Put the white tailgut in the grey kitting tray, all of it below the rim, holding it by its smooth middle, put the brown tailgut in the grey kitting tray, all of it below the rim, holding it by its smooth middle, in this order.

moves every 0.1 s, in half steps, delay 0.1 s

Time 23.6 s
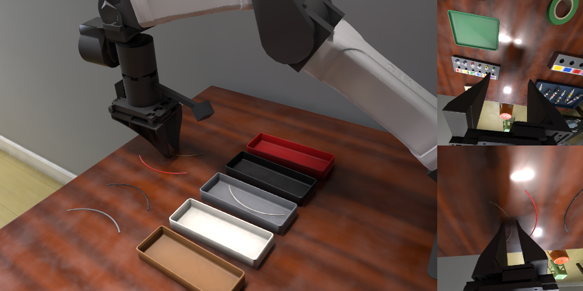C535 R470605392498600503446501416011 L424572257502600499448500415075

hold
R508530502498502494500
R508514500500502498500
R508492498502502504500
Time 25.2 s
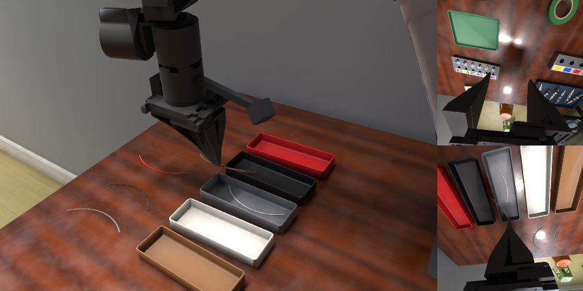C535 R495590359502600502439503421000 L424572257502600499448500415075

R537514459
R523518479502502502500
R510516490
R504510496
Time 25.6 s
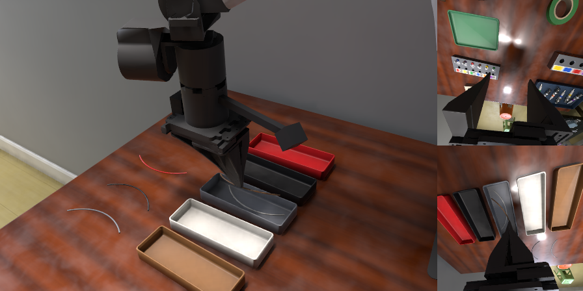C535 R500593354502600502438503421000 L424572257502600499448500415075

hold
hold
hold
R504504502
R508510504
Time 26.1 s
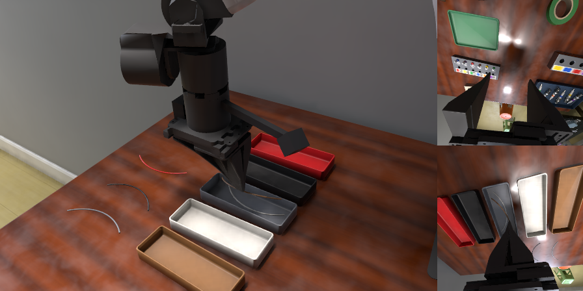C535 R500594354502600502438503421000 L424572257502600499448500415075

R508520506
R506528508
R506528510
R506528510
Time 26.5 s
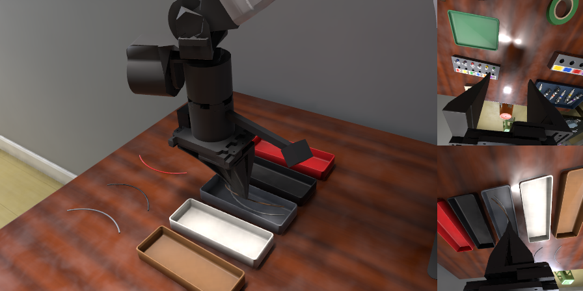C535 R501599355501600502438503421000 L424572257502600499448500415075

R508524510
R508524512
R510520512
R510518510
